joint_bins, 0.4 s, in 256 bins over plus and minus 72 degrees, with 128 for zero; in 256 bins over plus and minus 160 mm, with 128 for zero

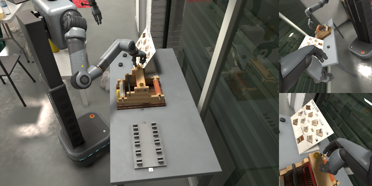R joints -28 37 1 138 27 -67 15, 404 -326 252, 0 0 -100, 100 10 0, 37, tips 17 20 123, 26 74 124, 6 74 125, -13 40 66. L joints 34 73 -39 73 122 -83 -103, 516 416 247, 8 -9 -99, 16 98 -7, 52, tips 17 -12 124, 27 -81 125, 6 -81 125, -13 -40 66. Torso joints 850. Base. Camera -321 -1236 1105, 45 56 -70, 78 -63 0

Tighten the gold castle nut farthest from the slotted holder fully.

133 139 128 123 153 135 103 100 128 128 128 128 128 128 128 128 128 128 128 128 128 128 128 128 128 128 128 138 128 128 128 128 128 128 128 128 128 128 128 128 128 128 128 128
